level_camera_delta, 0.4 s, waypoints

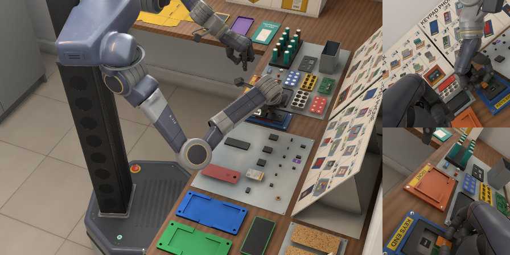R 181 1213 1338, -11 99 7, 44 -1 90, 3, tips 18 33 106, 18 59 108, 6 45 67, -10 42 59, -22 41 54. L 116 1115 1463, 27 95 -17, -81 32 50, 0, tips 21 -44 81, 17 -48 125, 6 -44 74, -10 -40 66, -22 -38 59. Base. Camera 1992, -4 69 72, 100 6 0

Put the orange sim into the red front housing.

R500500500500500500503t500497500i500503500m500500500r500500500l501499501 L500500500t500500500i499500500m500500500r500500501l500500500
